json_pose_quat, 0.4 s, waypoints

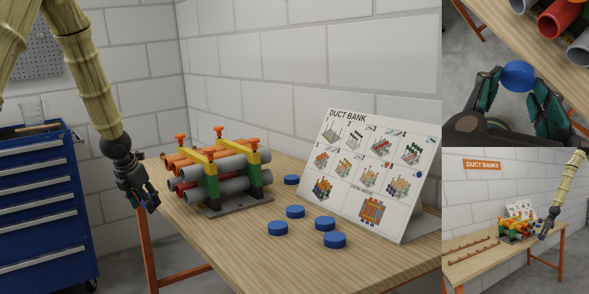R 675 -163 60, 41 4 -91, -12 -99 -9, 53. Base. Camera -253 -975 526, 84 48 -25, 47 -88 -10
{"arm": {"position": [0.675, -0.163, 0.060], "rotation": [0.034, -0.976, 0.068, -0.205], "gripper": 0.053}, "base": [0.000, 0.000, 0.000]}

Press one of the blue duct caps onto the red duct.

{"arm": {"position": [0.725, -0.168, 0.053], "rotation": [-0.056, -0.907, 0.213, -0.359], "gripper": 0.043}}
